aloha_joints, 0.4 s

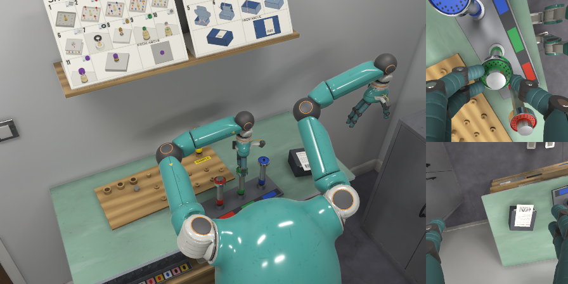R joints 133 23 79 88 61 115 -4, 341 -490 405, 0 0 -100, 0 100 0, 126, tips 0 -75 146, 12 74 147, -12 74 147. L joints 109 32 -64 94 -83 99 -108, 426 -36 196, 0 -1 -100, -97 24 0, 30, tips 0 24 145, 12 -23 147, -12 -23 147. Torso joints 452. Base. Camera -671 374 1376, 72 -19 -67, -26 -96 -1
[1.901, 0.561, -1.124, 1.634, -1.446, 1.733, -1.884, 0.24, 0.000, 0.024, 0.145, 0.012, -0.023, 0.147, -0.012, -0.023, 0.147, 2.324, 0.396, 1.373, 1.544, 1.065, 2.000, -0.077, 1.00, 0.000, -0.075, 0.146, 0.012, 0.074, 0.147, -0.012, 0.074, 0.147, 0.452, 0.000, 0.000, 0.000]

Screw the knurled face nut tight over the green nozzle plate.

[1.924, 0.565, -1.154, 1.626, -1.423, 1.707, -1.047, 0.24, 0.000, 0.024, 0.145, 0.012, -0.024, 0.147, -0.012, -0.023, 0.147, 2.323, 0.396, 1.373, 1.544, 1.065, 2.000, -0.077, 1.00, 0.000, -0.075, 0.146, 0.012, 0.074, 0.147, -0.012, 0.074, 0.147, 0.452, 0.000, 0.000, 0.000]
